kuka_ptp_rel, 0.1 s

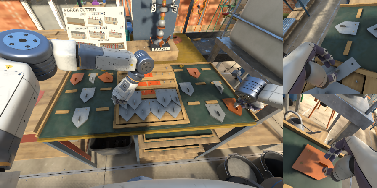R joints 105 86 -125 112 -136 86 -52, 434 -556 60, 15 -5 -99, 0 -100 5, 20, tips 15 29 125, 24 64 125, 6 64 125, -10 40 66, -21 39 59. L joints 100 7 -110 86 -75 106 35, 491 66 116, 26 11 -96, 68 -73 10, 19, tips 15 -29 124, 23 -64 126, 6 -64 125, -10 -41 64, -21 -39 58. Torso joints 731. Base. Camera 127 -6 559, 65 -5 -76, -8 -100 0

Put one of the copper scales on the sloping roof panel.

R: GRIP(20.4)
L: PTP_REL {A1 -0.73, A2 0.15, A3 -0.09, A4 -0.45, A5 0.21, A6 -0.77, A7 1.23}
L: GRIP(19.4)
L: SET_little({little_x -0.5, little_y -0.2, little_z 1.2})
